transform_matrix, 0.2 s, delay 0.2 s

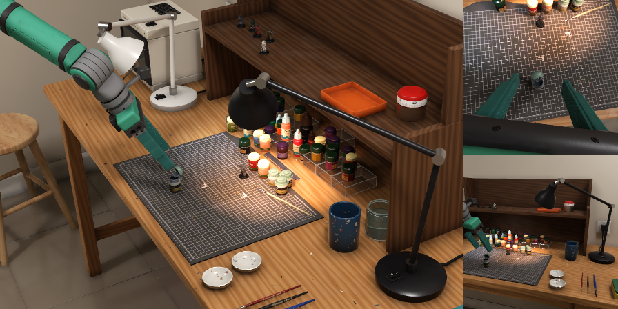R 482 -244 856, 24 -44 -86, -87 -49 0, 76. Camera -922 -889 1752, 82 28 -51, 30 -95 -5
matrix: 0.422 -0.873 0.243 0.482 -0.754 -0.487 -0.440 -0.244 0.503 0.002 -0.864 0.856; gripper: 0.076

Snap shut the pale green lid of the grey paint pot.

matrix: 0.415 -0.878 0.239 0.486 -0.758 -0.479 -0.442 -0.248 0.503 0.002 -0.864 0.856; gripper: 0.036
